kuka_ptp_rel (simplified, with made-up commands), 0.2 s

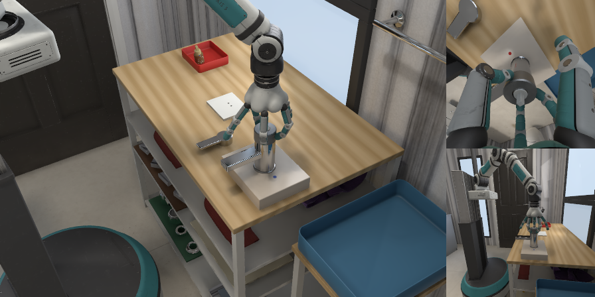R joints 43 62 76 0 42 58, 522 -433 163, 0 0 -100, -20 -98 0, 50, tips 0 -32 145, 89 -29 145, 18 27 145, -21 28 146, -96 -31 142. Torso joints 851. Base. Camera -138 -1142 937, 45 61 -65, 78 -62 -4

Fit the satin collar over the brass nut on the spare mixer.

PTP_REL {A1 0.05, A2 -0.05, A3 0.14, A4 0.04, A5 -0.11, A6 -0.08}
GRIP(35.6)
SET_thumb({thumb_x 0.0, thumb_y -15.0, thumb_z 12.8})
SET_middle({middle_x 7.5, middle_y 11.9, middle_z 9.1})
SET_ring({ring_x -9.5, ring_y 12.3, ring_z 10.9})
